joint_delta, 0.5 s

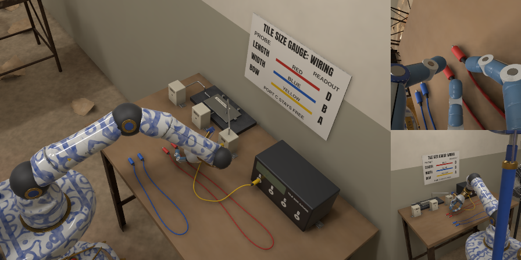R joints 13 60 -22 73 -117 -95 -143, 572 -39 44, -2 83 -55, 0 -55 -83, 28, tips 0 -22 147, 19 11 146, -19 11 147. Torso joints 497. Base. Camera 25 -820 1166, 42 53 -73, 80 -61 1

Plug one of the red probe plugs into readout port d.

R467498516552520553475499t500500500i500500500m500500500
